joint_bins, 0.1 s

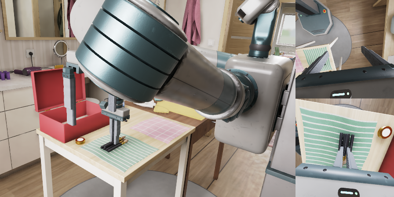R joints 101 -9 -119 81 -72 62 -7, 546 162 28, 0 0 -100, 100 0 0, 12. L joints 16 109 7 129 119 -96 38, 338 467 303, 1 0 -100, 1 100 0, 128. Torso joints 647. Base. Camera -111 859 534, 55 -78 -30, -80 -59 7

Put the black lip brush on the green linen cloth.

128 128 128 128 128 128 128 0 128 128 128 128 128 128 128 255 128 128 128 128
